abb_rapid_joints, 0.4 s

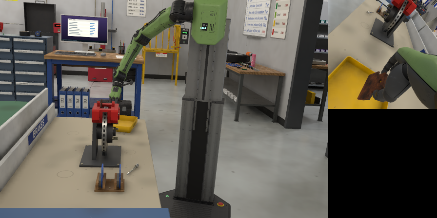R joints -54 47 58 33 43, 43 -532 128, 0 -3 -100, 100 6 0, 27, tips 15 18 124, 15 75 125, 6 45 63, -10 42 56. Torso joints 934. Base. Camera 1991 126 679, -95 -17 -25, -19 98 6
MoveAbsJ [-53.5,47.1,58.0,32.8,43.0], vmax, fine, tool0;
g_MoveTo 27.1;
Set_thumb [15.3,17.7,124.1];
Set_index [14.8,75.0,125.1];
Set_middle [6.3,44.6,63.1];
Set_ring [-9.9,42.2,56.4];
Set_torso [934.4];
Set_base [0.0,0.0,0.0];

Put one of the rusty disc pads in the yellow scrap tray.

MoveAbsJ [-43.9,39.3,49.4,29.8,28.9], vmax, fine, tool0;
g_MoveTo 11.8;
Set_thumb [16.2,36.4,120.1];
Set_index [17.0,56.2,121.1];
Set_middle [6.3,44.7,63.1];
Set_ring [-9.9,41.5,56.9];
Set_base [0.1,0.0,0.0];
